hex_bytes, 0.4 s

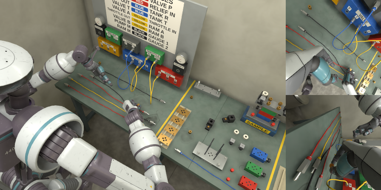R -18 1220 814, 49 64 59, -77 0 64, 1, tips 20 43 153, 24 74 155, 9 55 80. L -194 1100 904, 66 40 -63, 5 -87 -50, 17, tips 21 -32 153, 23 -86 156, 8 -54 93. Base. Camera 2067, 1 80 59, 100 -2 0

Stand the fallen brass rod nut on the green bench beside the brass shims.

7617E576481581683FFFF80080080080080080080180E7EF800800800800800800DB8800800800800800800800800800800800800
